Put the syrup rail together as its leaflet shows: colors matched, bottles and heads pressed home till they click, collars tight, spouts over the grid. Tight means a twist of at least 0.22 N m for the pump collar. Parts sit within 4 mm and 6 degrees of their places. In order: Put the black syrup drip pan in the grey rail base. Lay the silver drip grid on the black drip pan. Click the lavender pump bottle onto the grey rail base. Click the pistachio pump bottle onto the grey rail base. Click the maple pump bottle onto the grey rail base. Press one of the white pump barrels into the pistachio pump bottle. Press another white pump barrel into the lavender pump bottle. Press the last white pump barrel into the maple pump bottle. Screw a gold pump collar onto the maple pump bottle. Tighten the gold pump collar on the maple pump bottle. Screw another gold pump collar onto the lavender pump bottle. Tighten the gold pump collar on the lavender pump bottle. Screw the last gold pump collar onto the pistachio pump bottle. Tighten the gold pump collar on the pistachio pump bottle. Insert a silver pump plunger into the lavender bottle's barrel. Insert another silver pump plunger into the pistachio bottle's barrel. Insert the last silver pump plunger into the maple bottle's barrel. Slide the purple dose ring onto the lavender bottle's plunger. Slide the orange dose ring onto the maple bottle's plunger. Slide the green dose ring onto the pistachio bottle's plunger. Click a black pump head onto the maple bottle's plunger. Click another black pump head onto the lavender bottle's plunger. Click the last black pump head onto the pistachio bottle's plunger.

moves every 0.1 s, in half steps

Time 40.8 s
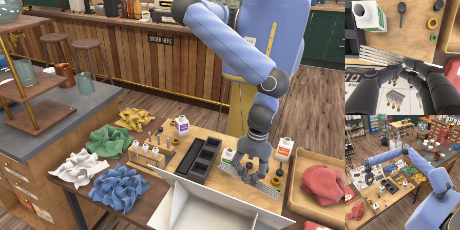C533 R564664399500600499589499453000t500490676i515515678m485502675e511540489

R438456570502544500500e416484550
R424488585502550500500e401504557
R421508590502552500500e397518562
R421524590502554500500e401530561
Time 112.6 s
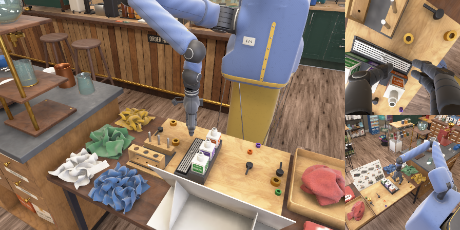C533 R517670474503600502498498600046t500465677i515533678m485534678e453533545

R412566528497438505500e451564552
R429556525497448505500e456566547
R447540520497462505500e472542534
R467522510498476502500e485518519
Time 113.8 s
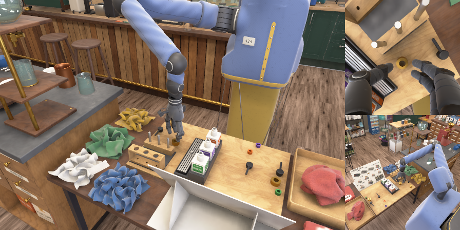C533 R500682479500600500461500592046t500465677i515533678m485534678e444544555

R506512501500498500500
R508524501
R508530501
R506528499e493538495
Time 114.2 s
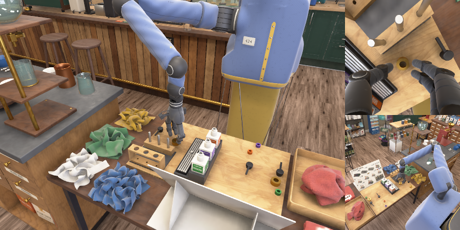C533 R501687479500600500460500592046t500465677i515533678m485534678e444547554

R504526499e490546500
R502524502t500504500i500496500m500496500e489546504
R502514502t500505500i500495500m500495500
R502506502t500505500m500495500
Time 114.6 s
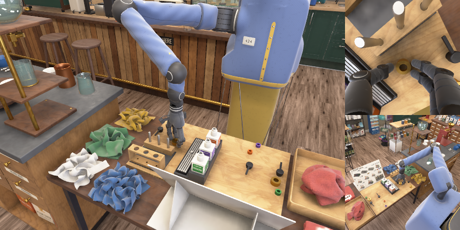C533 R501692479500600500460500592040t500468677i515531678m485531678e443555553

R502500500t500505500i500495500m500495500
Rt500505500i500495500m500495500
R502498502t500505500i500495500m500495500
Rt500501500i500500501m500495500
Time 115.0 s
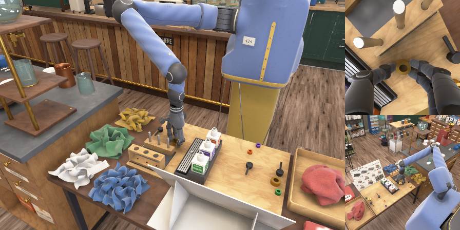C533 R501692479500600500460500592031t500472677i515526678m485525678e442555553

Ri500501500m500495500
Rt500503499i500497499m500499500
Rt500508497i500494498m500497498
Rt500513496i500491497m500494497
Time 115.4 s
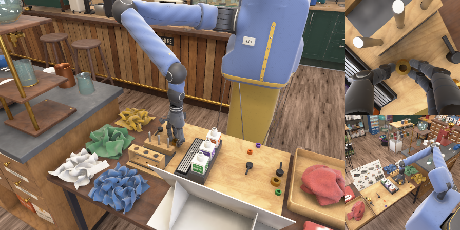C533 R501692479500600500460500592030t500473677i515526678m485524678e442555553

Rt500513496i500490497m500492497
hold
R502492502
R506472501500496500500
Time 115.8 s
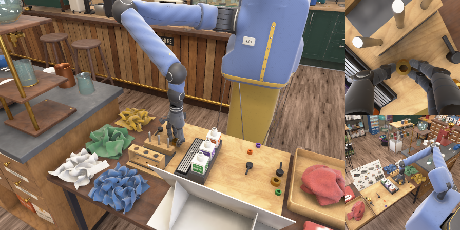C533 R501692479500600500460500592028t500474676i515525678m485523677e442555554

R512448498500488500500
R533432492500462502500
R555430488500436502500e524452473
R570432485500418502500e534444461
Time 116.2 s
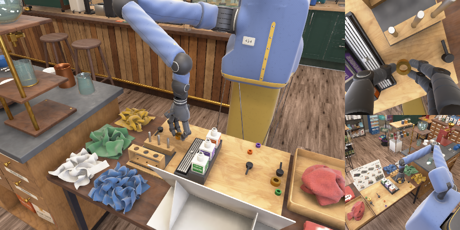C533 R507680478499600500438500578028t500474676i515525678m485523677e445547551

R576434484500410502500e539442458
R580434483502406502500e541444456
R578432484502406502500e541446460
R578434484502406502500e544446461
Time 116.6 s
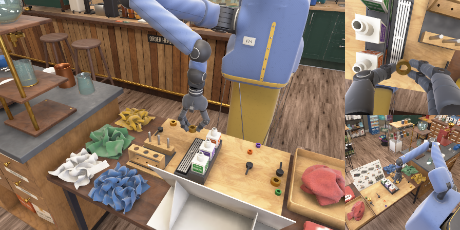C533 R523666474498600499403498522028t500474676i515525678m485523677e454534542

R578436484502406502500e546446463
R576440484502410500500e547448467
R571450487502418500500e543456470
R553478490500438502500
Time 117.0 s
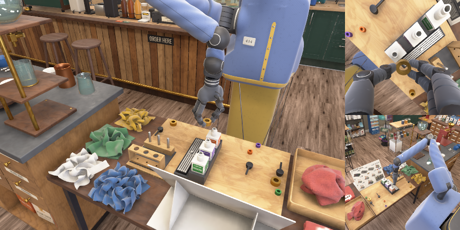C533 R538655471498600499409498458028t500474676i515525678m485523677e465522534

R535502493500458500500
R518518497502478500500
R506518499
R504510501
